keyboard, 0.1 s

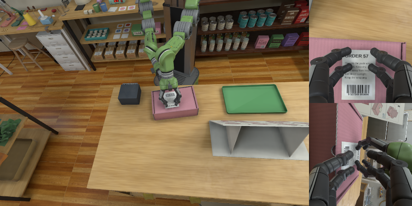R -25 707 581, 34 31 -89, 11 -95 -29, 25, tips 19 -21 147, 18 21 146, -18 21 147, -18 -21 147. L -14 732 481, 3 89 -44, -100 -1 -9, 35, tips 19 26 147, 18 -25 147, -18 -24 146, -18 24 146. Base. Camera 829, -12 83 55, 99 14 0

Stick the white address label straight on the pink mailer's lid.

R> a1 w3 L> middle 0 -1 0 ring 0 1 0
